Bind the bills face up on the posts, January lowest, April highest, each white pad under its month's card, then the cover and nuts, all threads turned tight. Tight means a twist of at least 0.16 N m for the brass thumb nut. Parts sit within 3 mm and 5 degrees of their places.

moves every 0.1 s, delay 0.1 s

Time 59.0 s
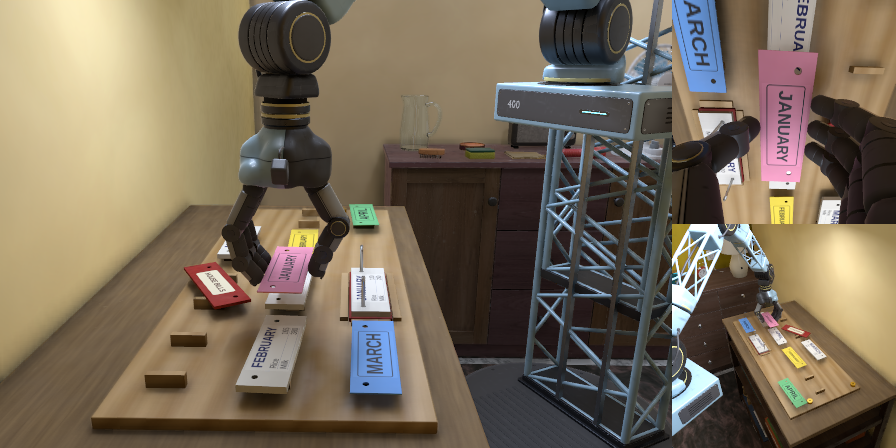C517 R488564426498600500400498504052t500461676i530537678m500537678r470537678e548413482

R541500534
R541500534501499499500
R538501532
R533504528
R523508520
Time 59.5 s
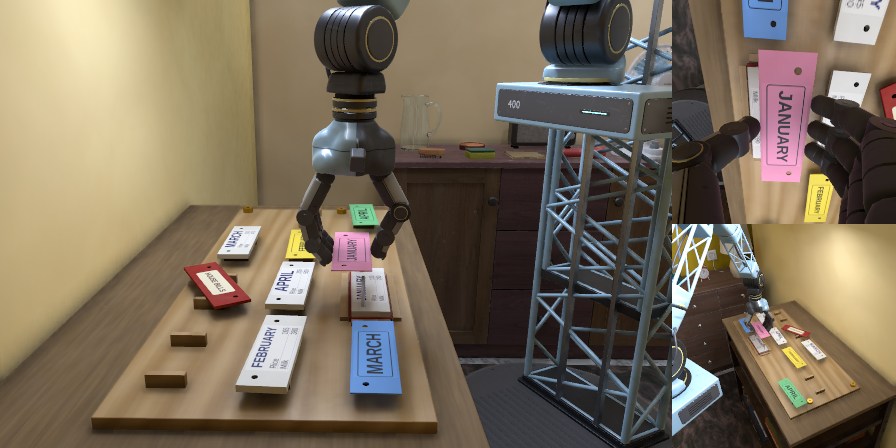C517 R508564443498600500400498503052t500461676i530537678m500537678r470537678e556401489

R512510510
R504508504
hold
hold
hold
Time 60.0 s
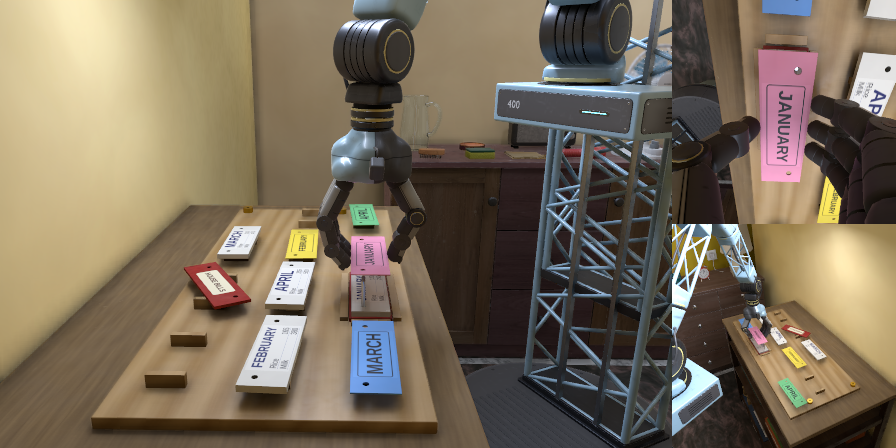C517 R511567446499600501400499503052t500461676i530537678m500537678r470537678e556401488

R500503499500499500500
R500505499
R500508500
R500508500
R500506500
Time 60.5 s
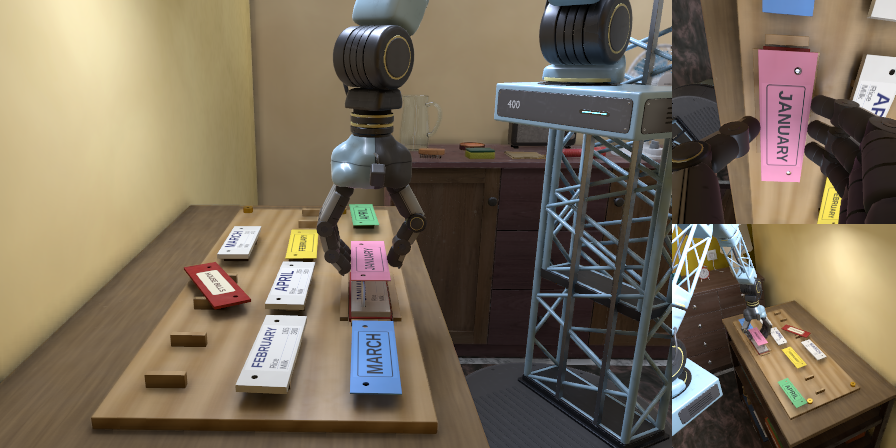C517 R511570446499600501400499502052t500461676i530537678m500537678r470537678e555403487

R500502500
hold
hold
R500504500
R500509500
R500515500
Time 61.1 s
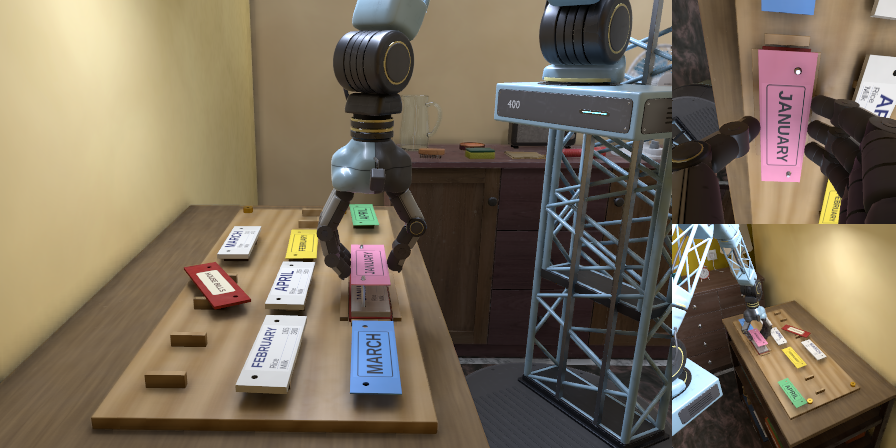C517 R511572446499600501400499502052t500461676i530537678m500537678r470537678e554404486

R500519501
R501517501
R500512500
R500505500
Rt500499500i500501500m500501500r500501500
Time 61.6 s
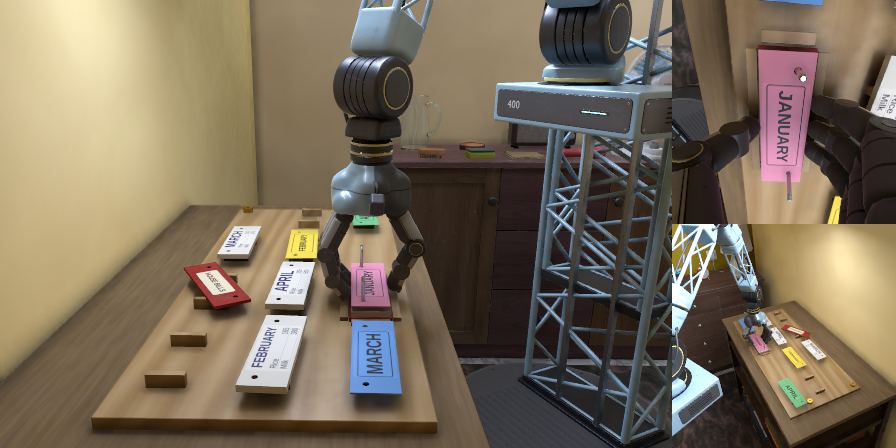C517 R511580446499600501400499502052t500461676i530537678m500537678r470537678e551409483

hold
Rt500498500i500502500m500502500r500502500
R500500500t500498500i500502500m500502500r500502500
Rt500497500i500503500m500503500r500503500
hold
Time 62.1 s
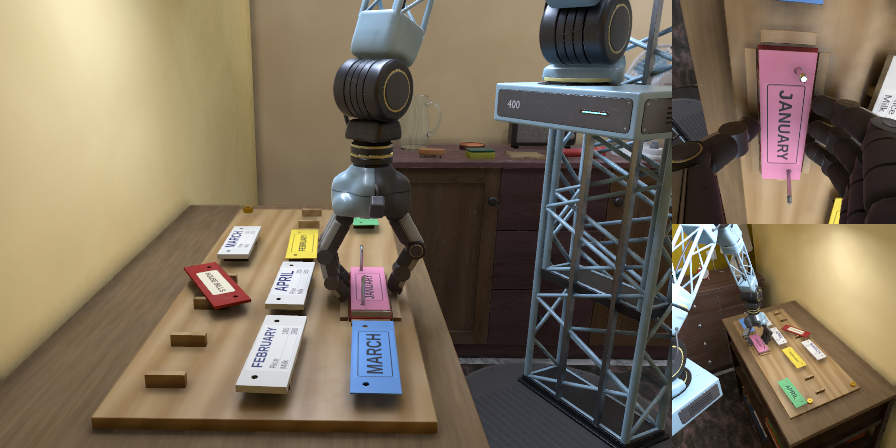C517 R511580446499600501400499502056t500459676i530539678m500539678r470539678e551409483

hold
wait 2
R500495500t500496500i500503500m500503500r500503500
R500487500
R500475500t500497500m500503500r500503500
R499467498
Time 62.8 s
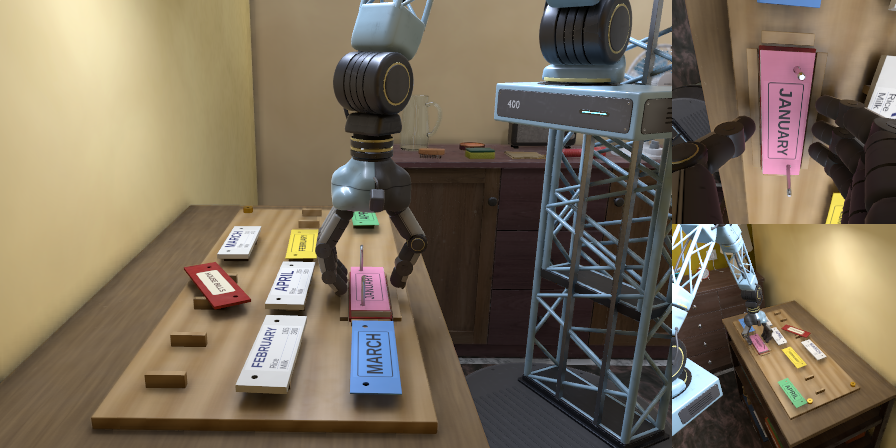C517 R511575446499600500400499502064t500455676i530543678m500543678r470543678e554406485

R492467486e509486509
R483474472500501500500e503497501
R476486460
R474495455500501500500
R473500454500502500500
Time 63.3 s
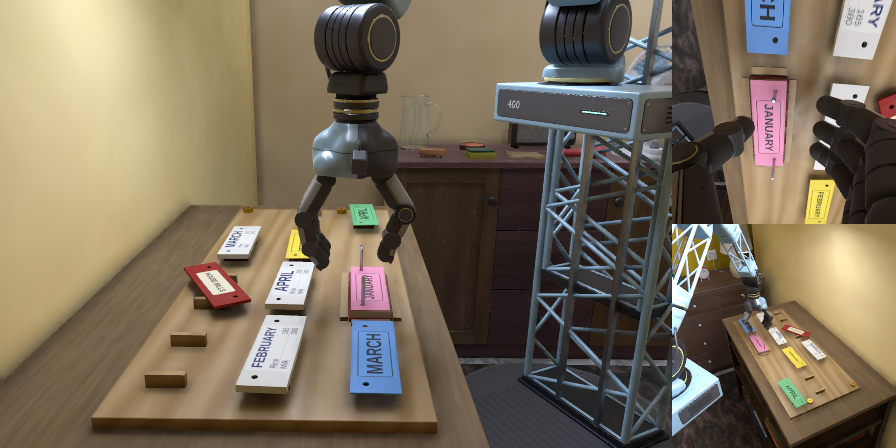C517 R503563431499600500400499503065t500455676i530543678m500543678r470543678e555406484

R473501454
R472501454
R472501454499501501500
R473502454499502501500
R475505456
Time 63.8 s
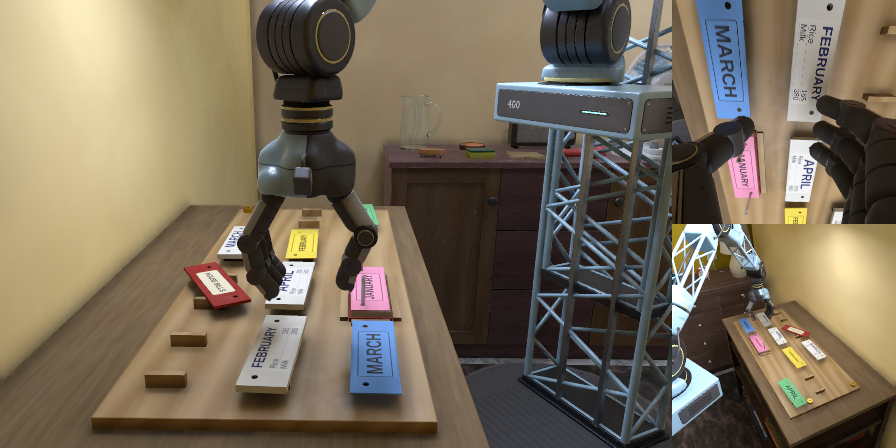C517 R488564407499600501400499506065t500455676i530543678m500543678r470543678e549422472

R479513463500501501500
R484520473499501501500
R491520485
R497515495
R500508500
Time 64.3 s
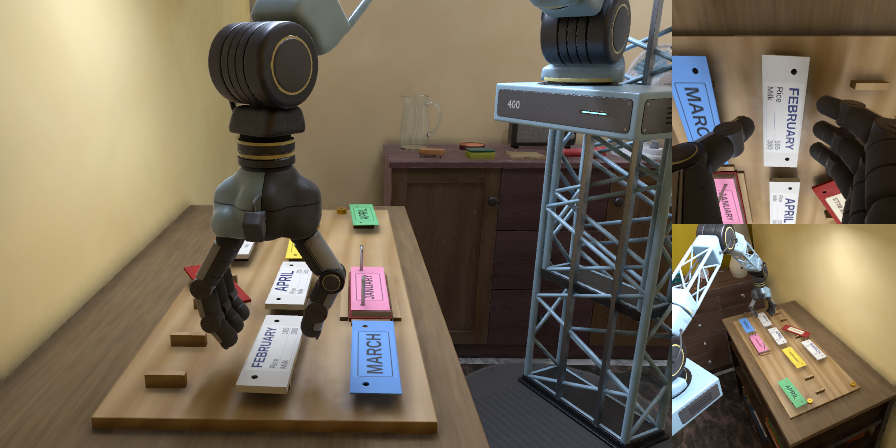C517 R481572394499600501400499507065t500455676i530543678m500543678r470543678e545437464

hold
hold
hold
hold
R501503502
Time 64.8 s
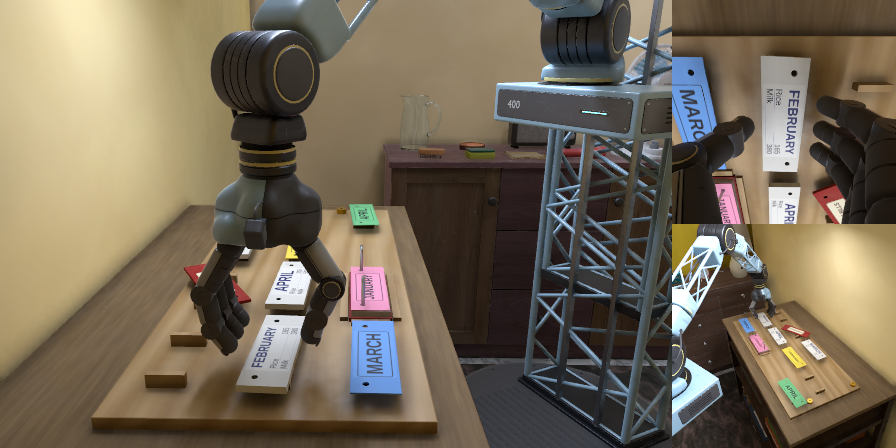C517 R481573394498600500400498507065t500455676i530543678m500543678r470543678e545437465

R501506503
R501511504
R501515504
R501514503
R500510501500499500500
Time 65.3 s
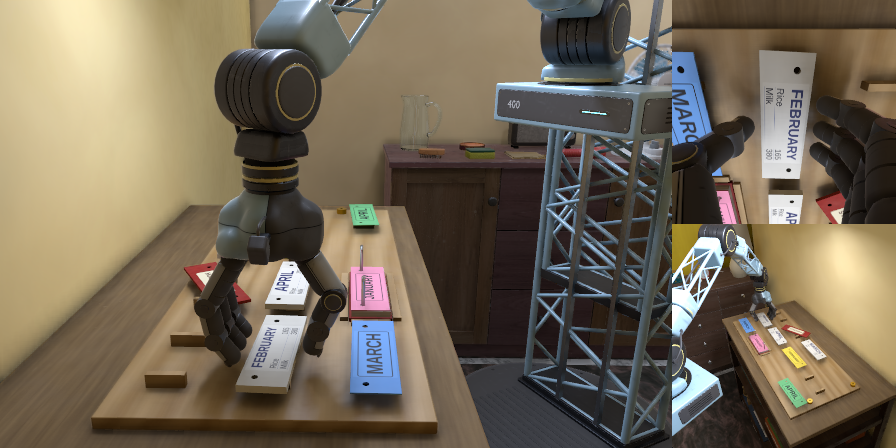C517 R481578396499600500400499507065t500455676i530543678m500543678r470543678e544440464

R500505501
hold
hold
Rt500502500i500499500m500499500r500499500
Rt500505500i500495500m500495500r500495500
hold
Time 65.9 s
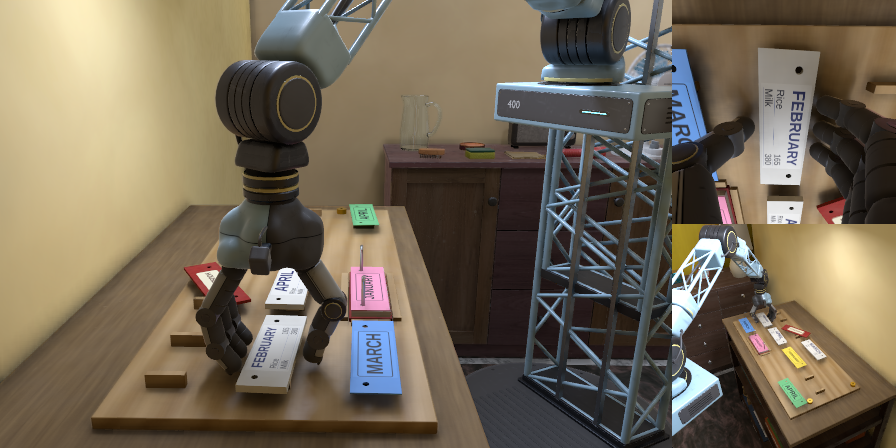C517 R481580396498600500400498506062t500456676i530542678m500542678r470542678e544440464

Rt500505500i500495500m500495500r500495500
Rt500505500i500495500m500495500r500495500
Rt500505500i500495500m500495500r500495500
R500500500t500502500i500499500m500499500r500499500
Rt500504499i500499500m500499500r500499500
Rt500507498i500498499m500498499r500498499
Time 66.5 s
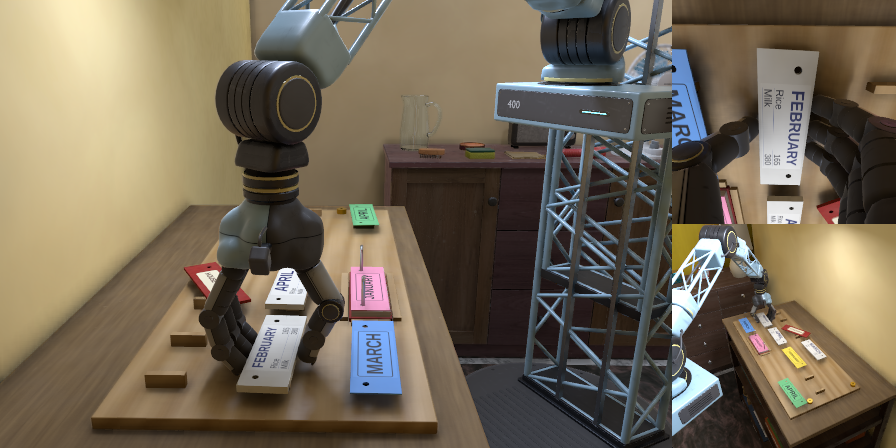C517 R481580396499600500400499506051t500461676i530536678m500536678r470536678e544440464

Rt500508498i500497499
Ri500495499m500496499r500496499
Rt500507499
Rr500496500
Rm500496500
hold
R500499500
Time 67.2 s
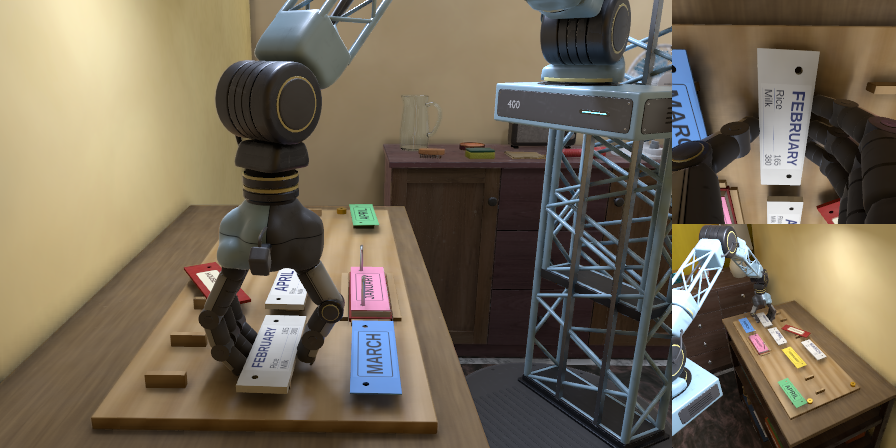C517 R481580396498600500400498506050t500463676i530535678m500536678r470536678e544440464

R500494500
R500486501
R502474503
R505465508
R512466521
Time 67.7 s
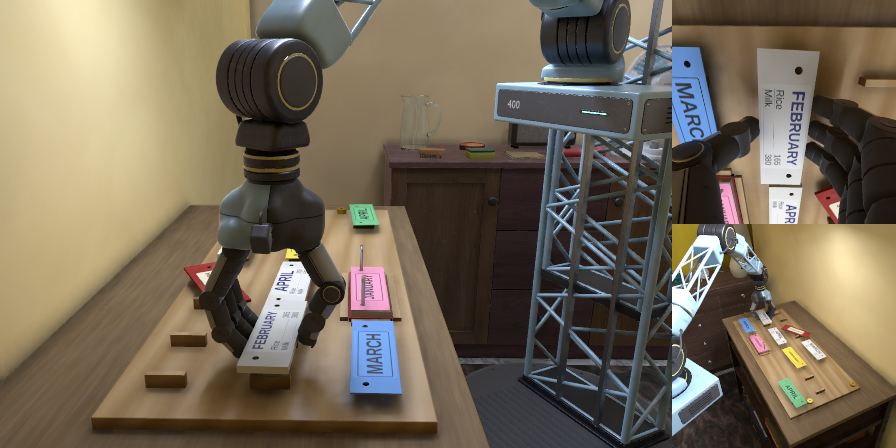C517 R482570397498600500400498506050t500462676i530535678m500535678r470536678e546433466

R521476536
R527487545501499500500
R529495548
R529499549501498499500e507468525
R528500549
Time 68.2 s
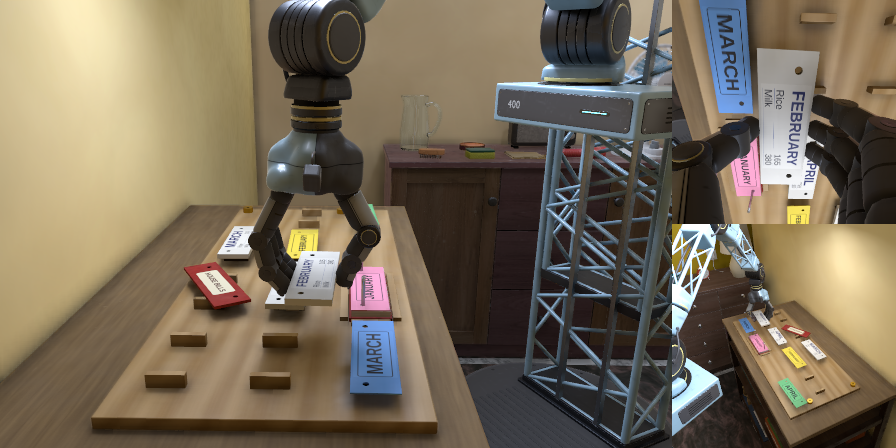C517 R496564419498600500400498505050t500462676i530535678m500535678r470536678e553412478

R528499549
R528500547500499500500
R526502544500498500500
R522504538
R514507525
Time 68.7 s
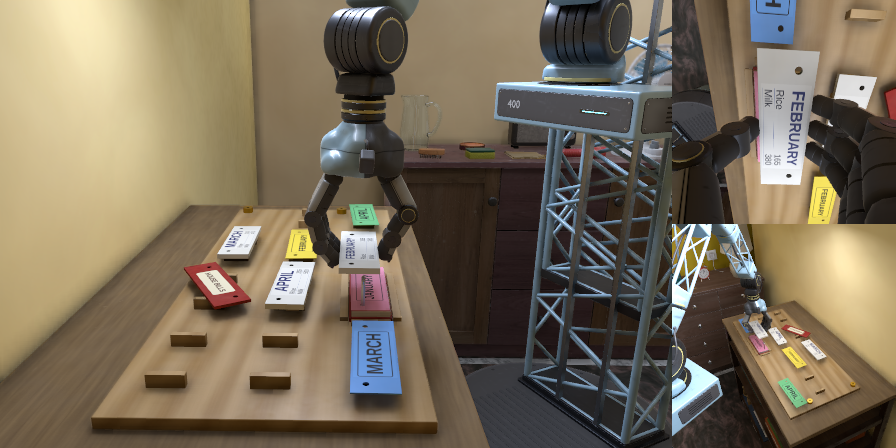C517 R509565443497600499400497502050t500462676i530535678m500535678r470536678e557400489

R507509512
R503506505
R501502501
hold
hold
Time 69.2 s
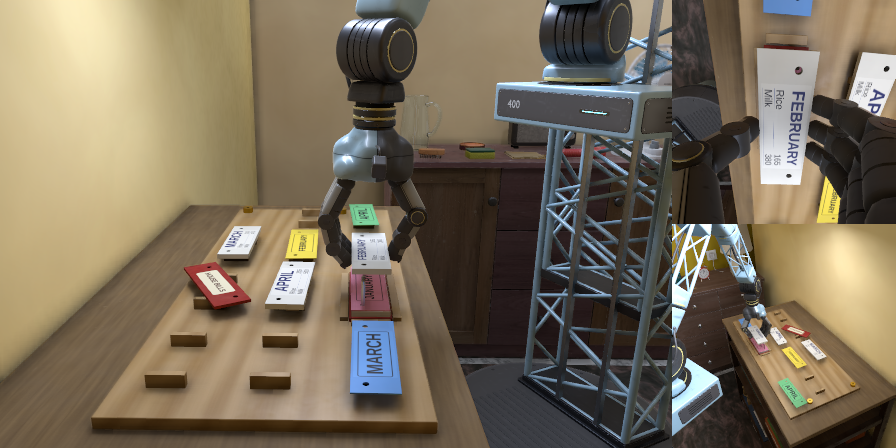C517 R512567446498600500400498502050t500462676i530535678m500535678r470536678e557400489

R499503500501500500500
R500505500502500500500
R500508500
R500508499
R500505500
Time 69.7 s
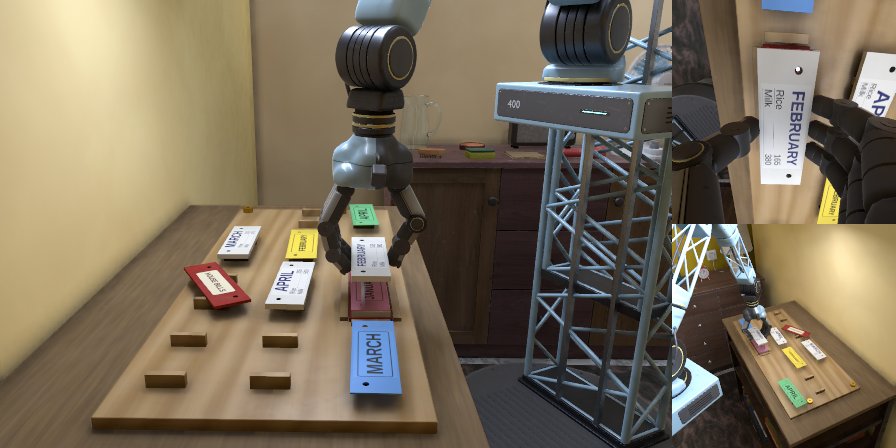C517 R511570446498600502400498502050t500462676i530535678m500535678r470536678e556403486

hold
hold
hold
R500504500
R500509500
R500516500
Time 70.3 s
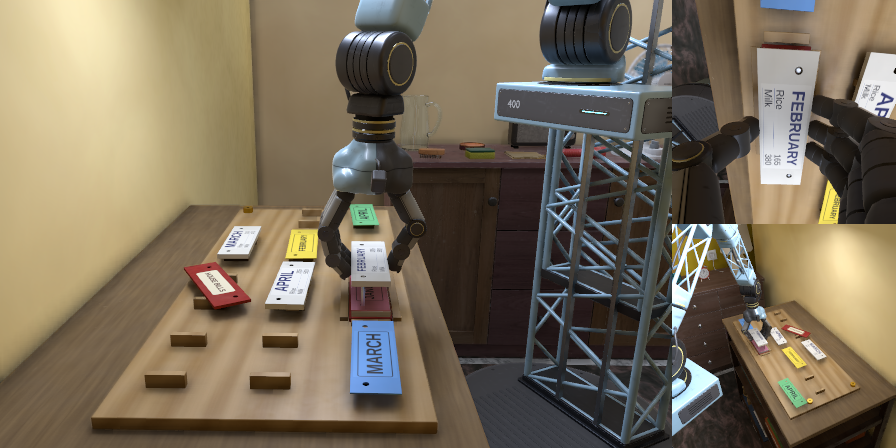C517 R511573446498600502400498502050t500462676i530535678m500535678r470536678e555404485

R500520500
R500517501
R500512501t500505499i500497500m500497499r500497499
R500505500t500502500i500499500m500499500r500499500
Rt500499500i500501500m500501500r500501500
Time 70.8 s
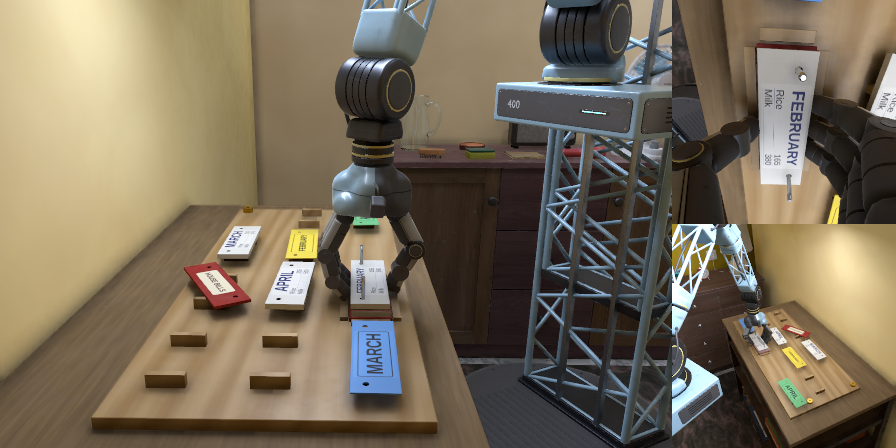C517 R511580446498600502400498502050t500462676i530536678m500536678r470536678e552409482

hold
Rt500499500i500501500m500501500r500501500
Rt500499500i500501500m500501500r500501500
Rt500497500i500503500m500503500r500503500
R500500501t500496500m500503500r500503500
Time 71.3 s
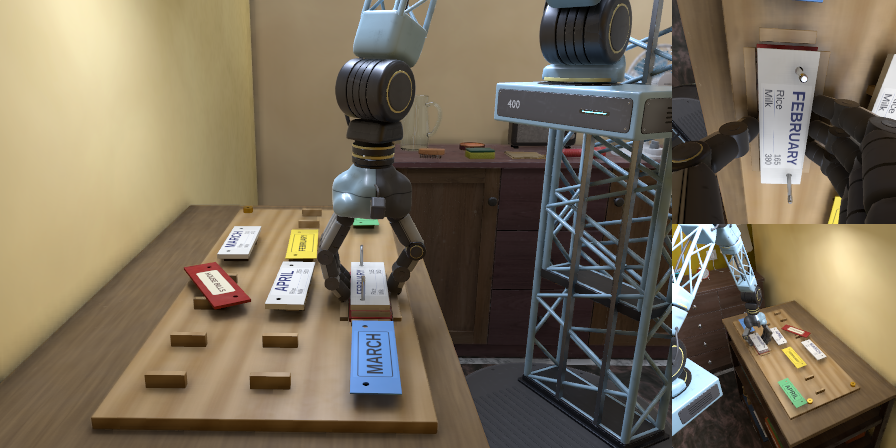C517 R511580446498600502400498502054t500460676i530538678m500538678r470538678e552409482

Rt500497500m500503500r500503500
hold
R500500500i500501500
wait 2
R500495500t500497500i500504500m500503500r500503500
R500488500
R500477500t500497500
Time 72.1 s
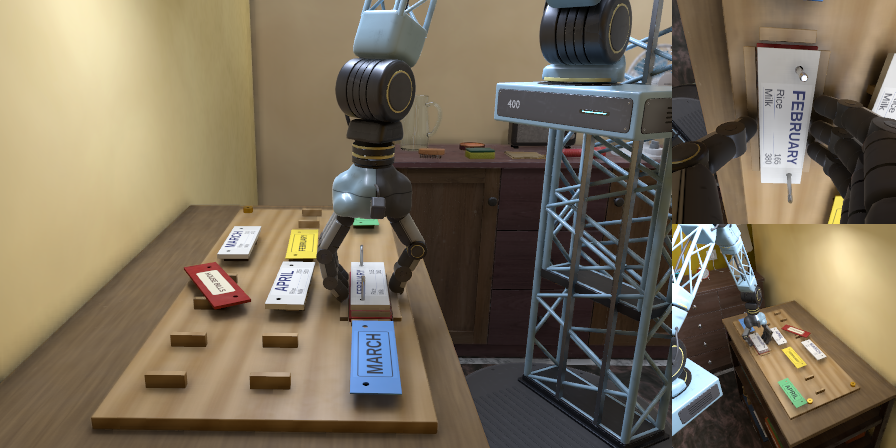C517 R511579446498600502400498502061t500457676i530542678m500542678r470542678e553408483

R499468502
R492467513m500501500r500501500
R484472526500499500500
R477484538
R475494543499499499500
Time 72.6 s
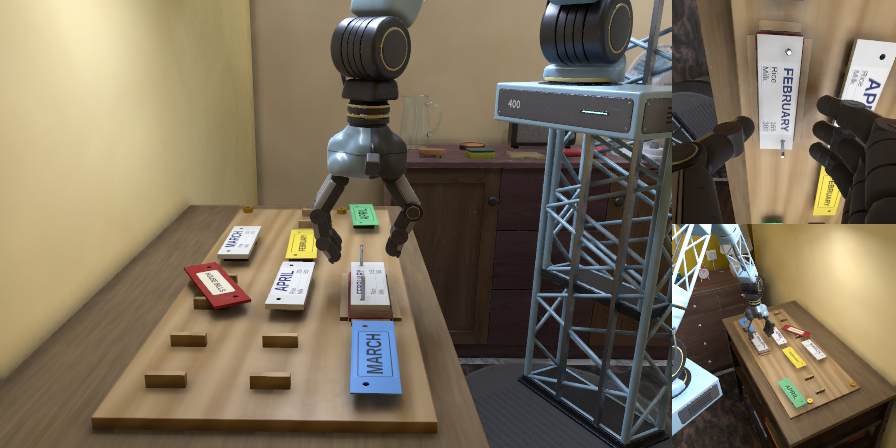C517 R507564453497600501400497501065t500455676i530543678m500543678r470543678e555398494

R474500545
R473500546
R474500546500499500500
R474500545
R474502545e482503532
